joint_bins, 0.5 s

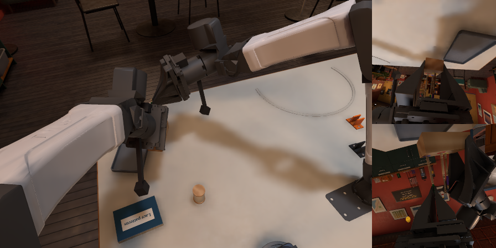R joints 35 24 98 -11 39 -16, 418 109 155, 2 97 -23, -100 3 2, 3. L joints 27 -11 128 26 87 -2, 346 146 81, 50 -31 -81, 51 86 -2, 39. Camera -18 169 544, 64 -20 -74, -36 -93 -6

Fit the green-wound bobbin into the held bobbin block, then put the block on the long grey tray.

128 130 134 118 128 129 0 128 128 128 128 128 128 100
